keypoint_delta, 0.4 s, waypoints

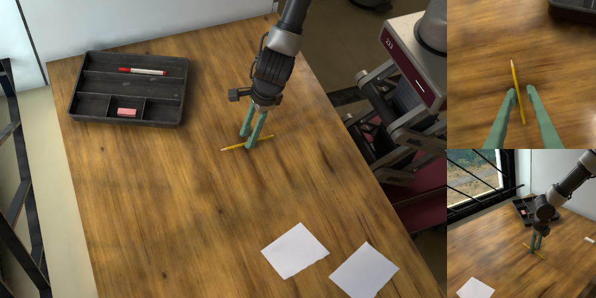R 106 1132 813, -16 99 -5, -34 -1 94, 23. Camera 1150, 3 83 56, 100 -4 0

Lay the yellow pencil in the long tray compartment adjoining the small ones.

R500503497496500516507500484
